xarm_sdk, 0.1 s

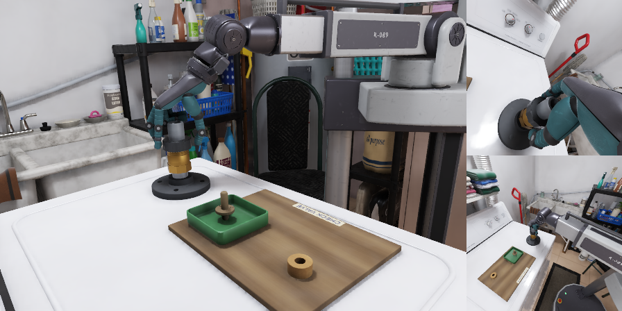R 438 -535 106, 0 1 -100, 31 -95 -1, 66, tips 15 7 122, 24 88 123, 6 88 123, -9 31 76, -18 31 68. Camera 1085 -270 287, -93 -21 -30, -21 98 -4
arm.set_servo_cartesian([437.6, -534.9, 105.7, -179.5, 0.1, 17.8])
arm.set_gripper_position(606)
arm.move_thumb(14.8, 6.8, 122.2)
arm.move_index(23.6, 88.2, 123.0)
arm.move_middle(6.3, 88.2, 123.3)
arm.move_ring(-8.6, 31.3, 76.0)
arm.move_little(-17.8, 31.4, 67.8)

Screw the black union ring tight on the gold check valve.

arm.set_servo_cartesian([437.6, -536.0, 107.6, -180.0, -0.1, 46.3])
arm.set_gripper_position(608)
arm.move_thumb(14.5, 6.7, 122.3)
arm.move_index(23.6, 88.0, 123.4)
arm.move_middle(6.3, 88.4, 123.3)
arm.move_ring(-8.4, 31.7, 77.8)
arm.move_little(-17.5, 31.5, 69.6)
